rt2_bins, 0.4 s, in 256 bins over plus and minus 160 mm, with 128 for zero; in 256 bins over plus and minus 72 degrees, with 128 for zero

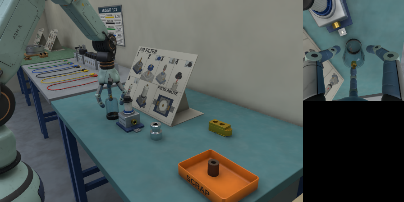R 399 220 76, 0 0 -100, -66 75 0, 74, tips 0 -45 146, 39 22 147, -39 22 146. Base. Camera 19 -712 439, 50 79 -35, 83 -55 -6

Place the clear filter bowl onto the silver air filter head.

0 128 128 128 128 128 128 142 128 134 128 123 126 128 133 125 129 128 128 128
